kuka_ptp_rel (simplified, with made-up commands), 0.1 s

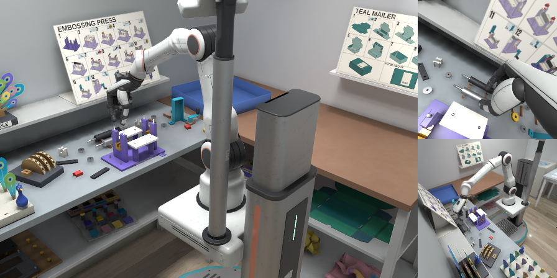R joints 10 10 108 14 38 -33, 649 -19 109, -8 15 -99, 100 1 -8, 18, tips 21 39 177, 22 94 178, 9 62 106, -14 57 94, -31 56 85. Torso joints 401. Base. Camera -752 971 889, 60 -66 -46, -73 -68 2

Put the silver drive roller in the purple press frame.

PTP_REL {A1 0.13, A2 1.11, A3 -0.12, A4 1.01, A5 -0.95, A6 -0.43}
GRIP(18.0)
